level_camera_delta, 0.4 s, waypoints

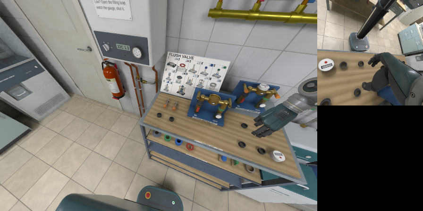R 482 446 242, 15 97 19, -83 22 -50, 61, tips 14 9 125, 24 85 125, 6 84 125, -10 40 66, -21 39 59. Base. Camera 1448, 0 75 66, 100 0 0

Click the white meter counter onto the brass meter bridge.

R600559409477489514501t500499500i500501500m500501500r500500499l501500500 B500500500
